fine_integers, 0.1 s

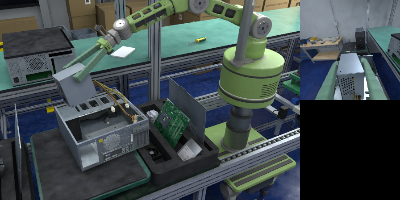R 119 1028 1278, -19 86 -47, 98 20 -3, 95. Camera -1045 1199 1846, 76 -37 -53, -44 -90 0
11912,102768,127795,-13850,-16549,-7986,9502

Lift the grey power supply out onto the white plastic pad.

15423,100372,132218,-14814,-16145,-8848,8630
